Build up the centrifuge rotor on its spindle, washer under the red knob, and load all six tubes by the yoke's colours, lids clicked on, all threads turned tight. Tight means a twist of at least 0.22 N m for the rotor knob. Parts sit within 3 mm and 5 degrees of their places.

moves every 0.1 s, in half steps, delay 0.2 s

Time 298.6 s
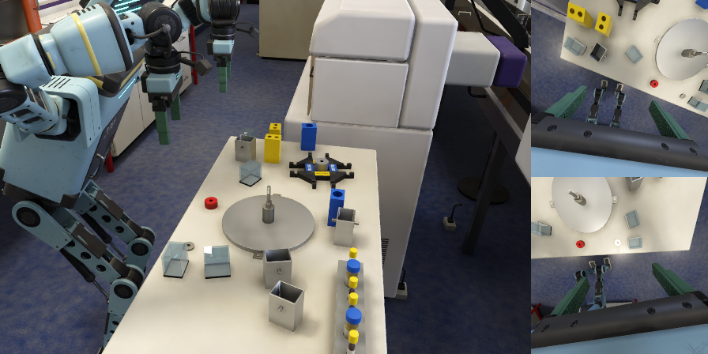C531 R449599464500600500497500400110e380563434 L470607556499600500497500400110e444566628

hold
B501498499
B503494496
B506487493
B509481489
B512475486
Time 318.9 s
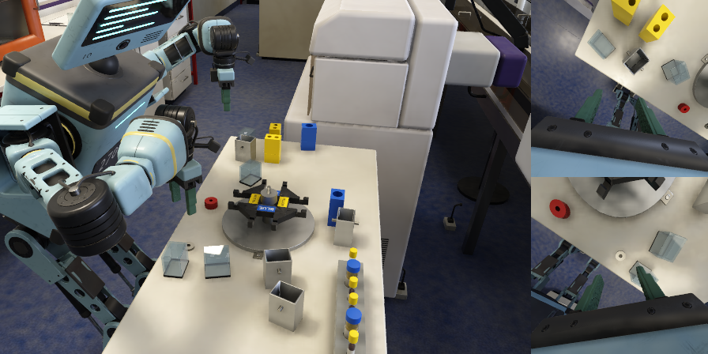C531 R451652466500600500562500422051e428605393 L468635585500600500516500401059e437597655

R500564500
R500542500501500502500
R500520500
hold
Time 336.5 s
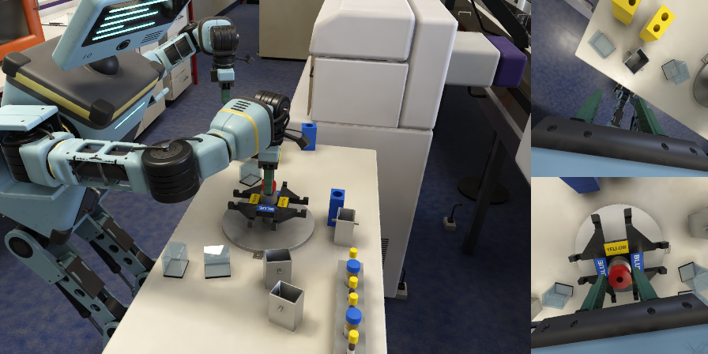C531 R502651489499600500498500400046e454604430 L468635585500600500516500401059e437597655

R500500500500392500500
R500500500500392500500
R500500500500392500500e500500500
R500500500500392500500
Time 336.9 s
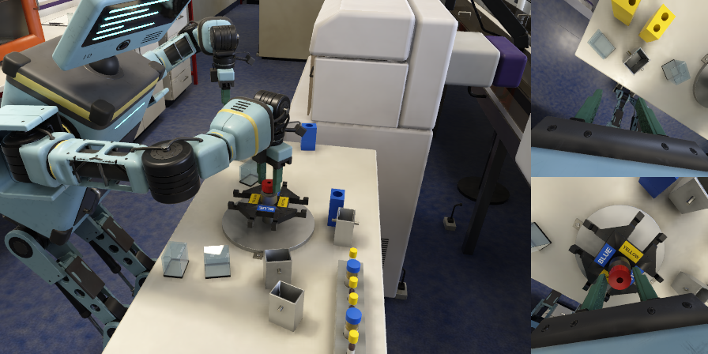C531 R502651489499600500563501422046e454605430 L468635585499600500516500401059e437597655

R500500500500392500500
R500500500500392500500e500500500
R500500500500392500500
R500500500500392500500
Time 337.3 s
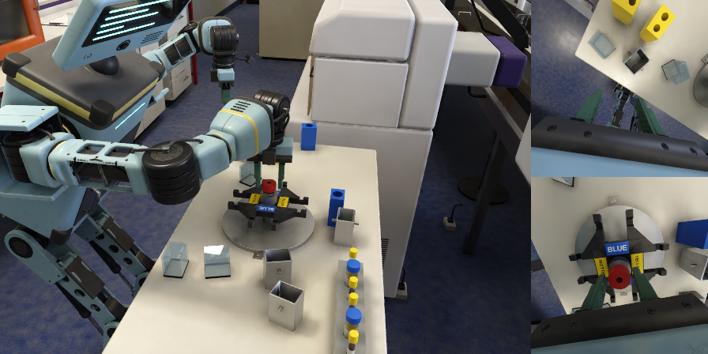C531 R502651489499600500600501501046e454605430 L468635585500600500516500401059e437597655

R500502500501392502500
R500500500501392502500e501500502
R500500500500392500500
R500498500500392500500
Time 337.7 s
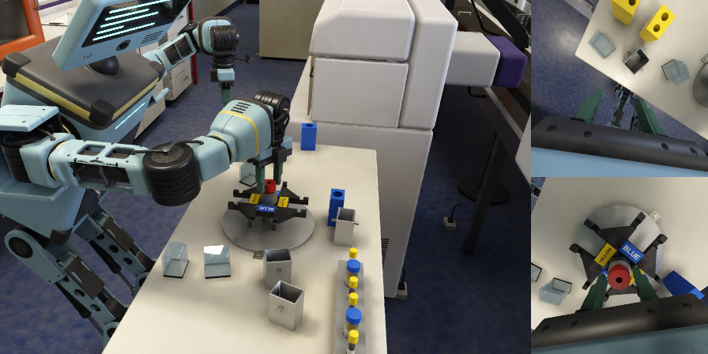C531 R502651489499600500569501572046e454606431 L468635585500600500516500401059e437597655

R500500500502392499500e500498500
R500500500502392499500
R500500500500396500500
R500502500500420500500
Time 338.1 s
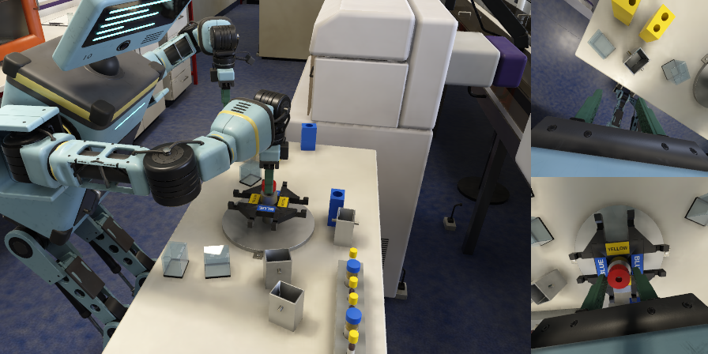C531 R502651489499600500497500600046e455606431 L468635585500600500516500401059e437597655

R500502500500450500500
R500502500500476500500
hold
hold
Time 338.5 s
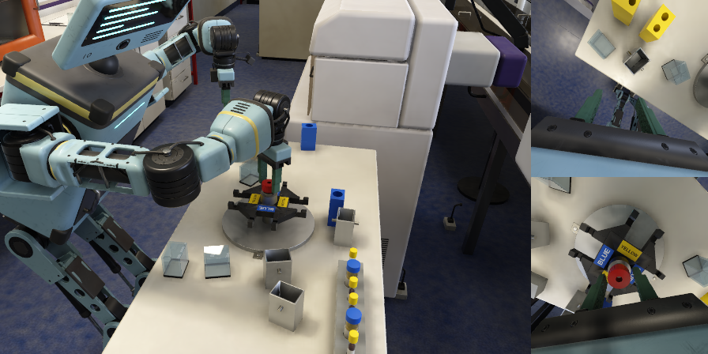C531 R502651489499600500442499581046e454607431 L468635585499600500516500401059e437597655

R500500500500500500479
hold
hold
hold
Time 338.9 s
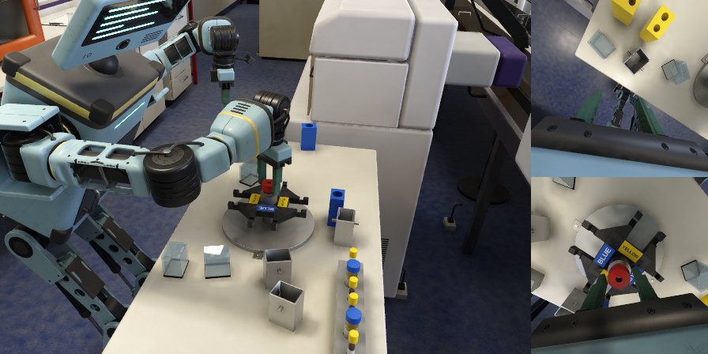C531 R502651489499600500439499579039e455607431 L468635585500600500516500401059e437597655

R500500500500508500500
R500500500500544500500e500494500
R500500500500584500500
R498500501500604500500
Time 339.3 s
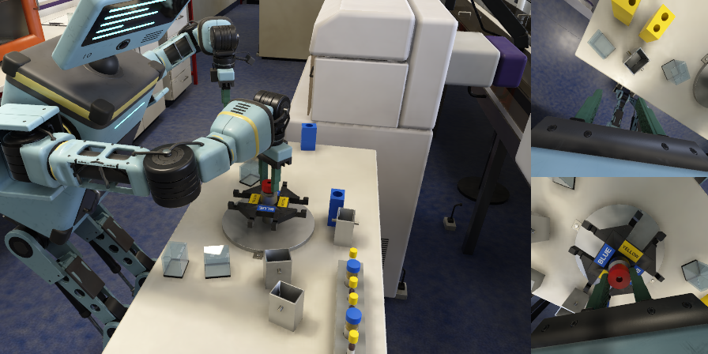C531 R502651489499600500440500580034e455607431 L468635585500600500516500401059e437597655

R498500501500606500500e499496498
R498500501500608500500
R498500501500608500500
R498500501500608500500e499496498
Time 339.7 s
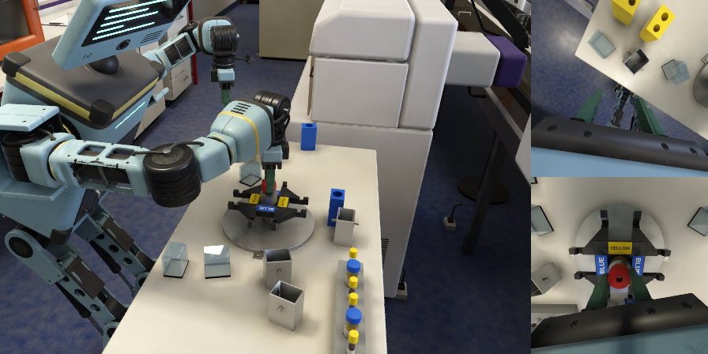C531 R502651489499600500505500600034e454606430 L468635585499600500516500401059e437597655

R499500503500606500500
R499500503500608500500
R499500503500608500500
R499500503498608501500e502496503
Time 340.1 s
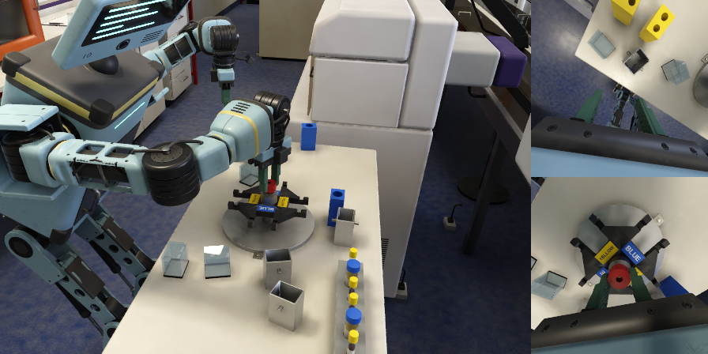C531 R502651489499600500575500567034e454606430 L468635585500600500516500401059e437597655

R499500503500606500500
R499500503500606500500e502494503
R500498504500608500500
R502498503500608500500
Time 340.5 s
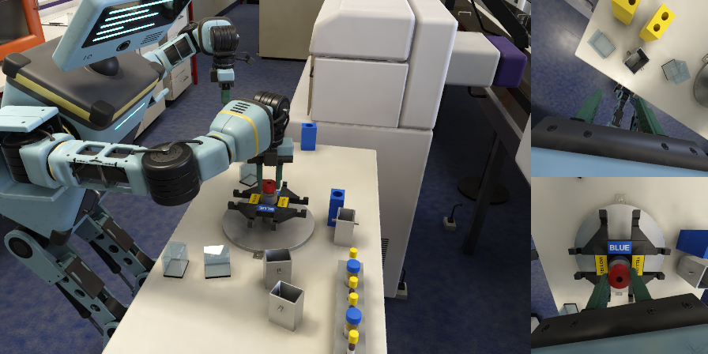C531 R502651489499600500600501493034e454606430 L468635585499600500516500401059e437598655

R502498503500606500500e498494501
R502498503500608500500
R502498503500608500500
R502498503499608498500e500494500
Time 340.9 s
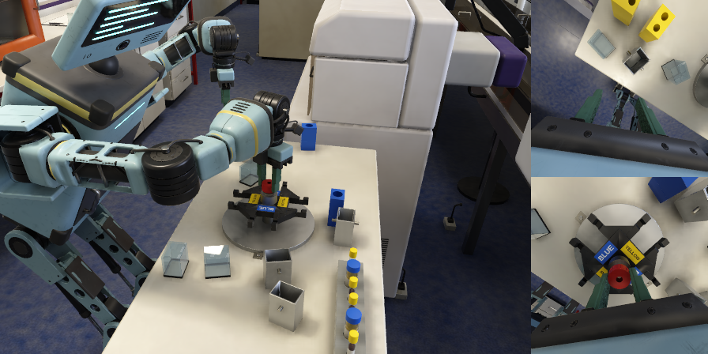C531 R502651489499600500566501425034e454605430 L468635585500600500516500401059e437597655

R504498502499608498500
R503498501499606498500
R503498501499606498500e496492498
R503498501499608498500
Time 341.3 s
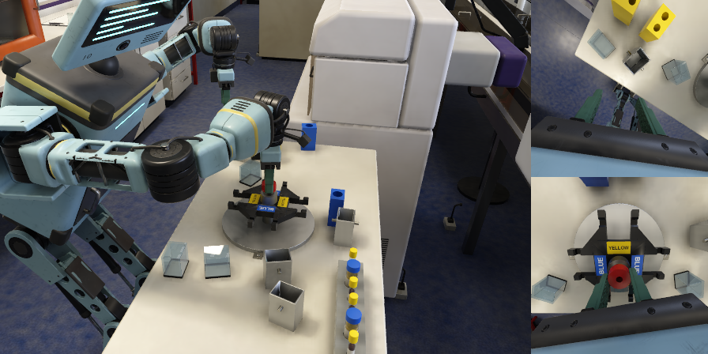C531 R502651489499600500492500400034e454604430 L468635585499600500516500401059e437598655

R503498501499608498500
R503498501499608498500e500494500
R502498499499608498500
R502498499497608499500
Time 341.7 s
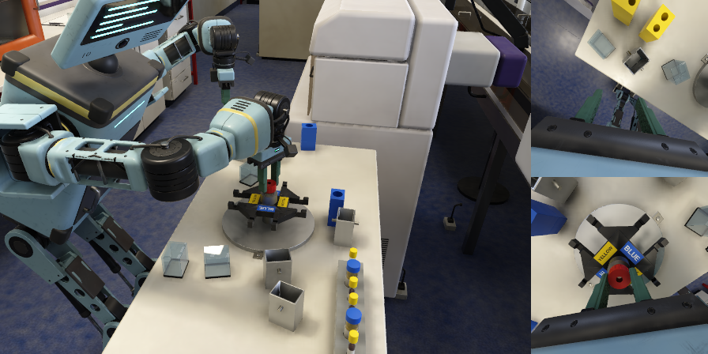C531 R502651489499600500430499428034e454603430 L468635585500600500516500401059e437597655

R502498499498604501500e498490501
R500498500500580500500
R500498500500550500500
R500498500500524500500
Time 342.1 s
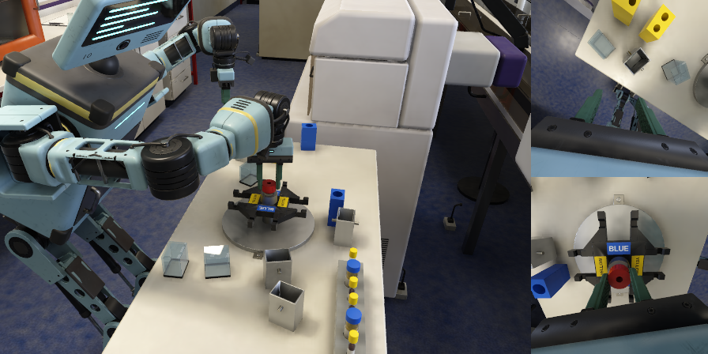C531 R502651489499600500400499508034e454602430 L468635585500600500516500401059e437597655

hold
hold
hold
hold
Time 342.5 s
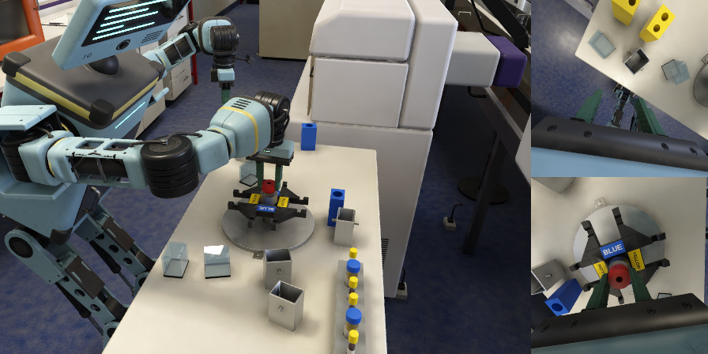C531 R502651489499600500405499531034e454602430 L468635585499600500516500401059e437597655

R500496500
hold
hold
R500496500500500500512
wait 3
R500502500500476500500
R500500500500434500500
